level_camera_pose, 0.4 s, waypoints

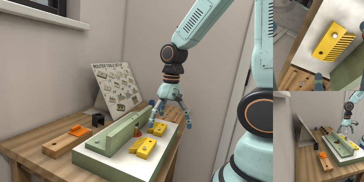R 144 243 583, 4 100 -3, -91 5 42, 142, tips 0 -82 146, 71 41 147, -71 41 147. Base. Camera 312, 2 23 97, 99 -10 0
R536561396504600497409505542142t500500500i500500500m500500500 B500500500

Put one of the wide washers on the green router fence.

R543560410504600498407504535113t500517500i482490501m518490501
